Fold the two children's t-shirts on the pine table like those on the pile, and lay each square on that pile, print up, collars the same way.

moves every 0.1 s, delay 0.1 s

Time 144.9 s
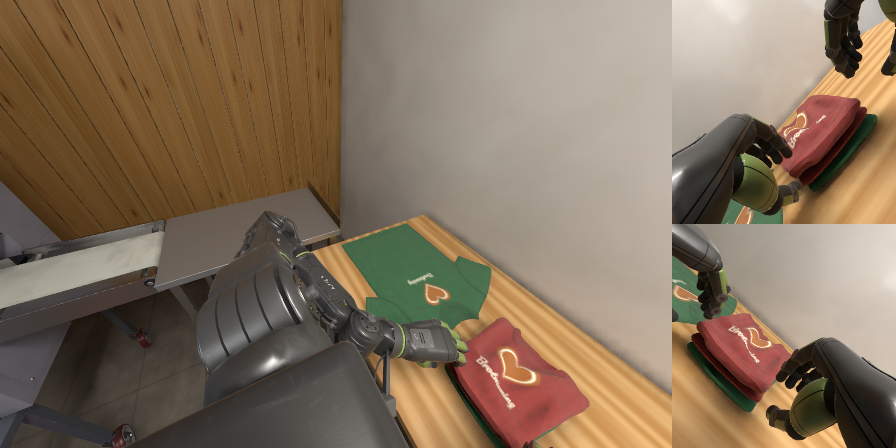C538 R573627259535589530566454559030t515524624i521569625m504569626r487569622l472571609e591601173 L557630299548588509412548502030t515476624i521431625m504431625r488430622l473428609e461585351 E565538

E473507
E442515
E408524
E380532
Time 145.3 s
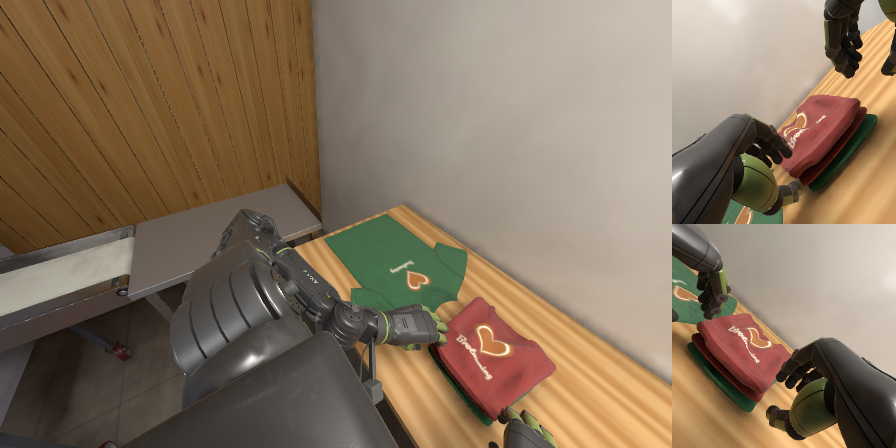C540 R568626270530589535557454568030t515524624i521569625m504569626r487569622l472571609e598600187 L546630307546588515413548490030t515476624i521431625m504431625r488430622l473428609e444584345 E557540

E361537
E354538
E360536
E378532
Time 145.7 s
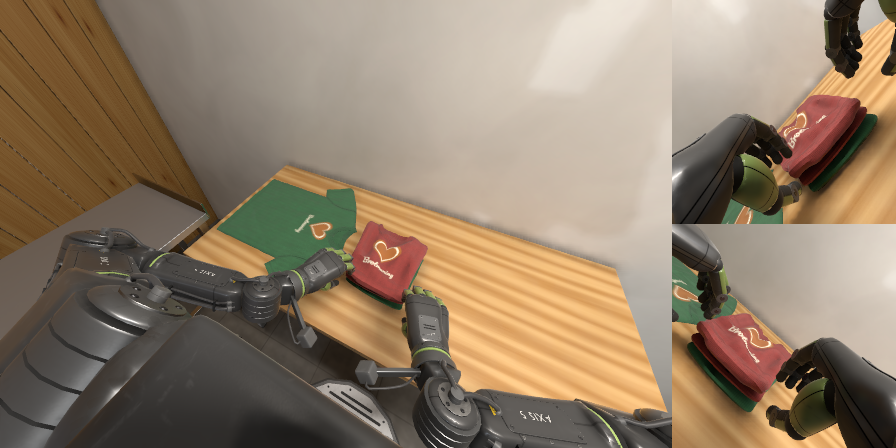C550 R529623305503589546504454589030t515524624i521569625m504569626r487569622l472571609e603597258 L489626321527588540437548438030t515476624i521431625m504431625r488430622l473428609e385581289 E519550

E407524
E443515
hold
hold
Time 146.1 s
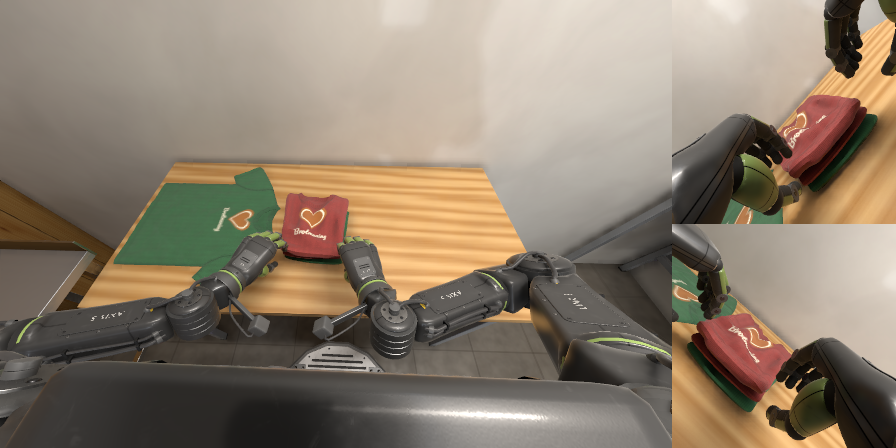C554 R505621312488589545477454586030t515524624i521569625m504569626r487569622l472571609e590595290 L462625315513588546459548422030t515476624i521431625m504431625r488430622l473428609e373579252 E501555

hold
hold
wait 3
B499504500
B498511500
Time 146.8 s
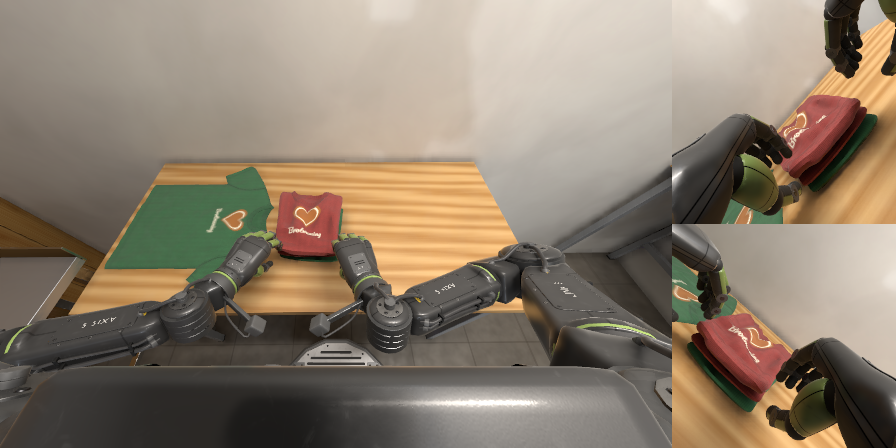C555 R503621312488589544475454585030t515524624i521569625m504569626r487569622l472571609e589595292 L460625314512588547461548421030t515476624i521431625m504431625r488430622l473428609e373579250 E500555

B497520501
L497499498 B495529501
B494537501
B493544501
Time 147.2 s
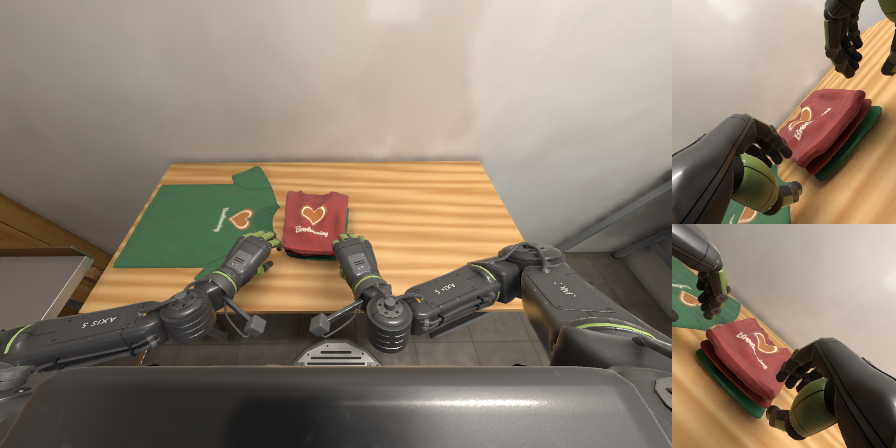C555 R503621312487589544475454585030t515524624i521569625m504569626r487569622l472571609e585595292 L459625314512588547461547421030t515476624i521431625m504431625r488430622l473428609e369579249 E500555

B492549501
B491554501
B490557501
B490561501
